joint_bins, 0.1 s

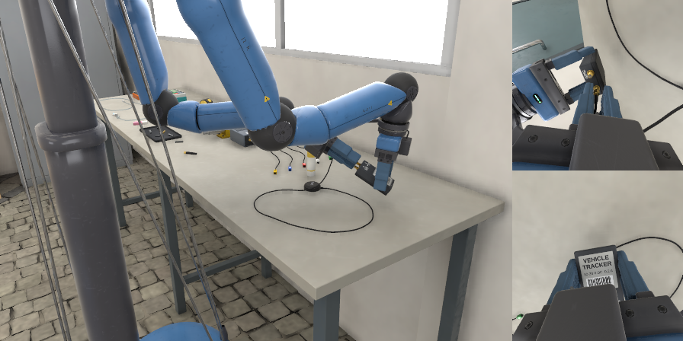R joints 6 17 86 5 -107 50, 528 -243 68, -5 9 -99, -82 -58 -1, 55. L joints -37 4 91 25 -39 -149, 494 -171 106, 49 -71 -50, 16 64 -75, 14. Torso joints 745. Base. Camera -197 -911 477, 45 81 -37, 86 -50 -4

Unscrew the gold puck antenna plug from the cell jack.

128 128 128 128 128 128 122 128 128 128 128 127 128 1 128 128 128 128
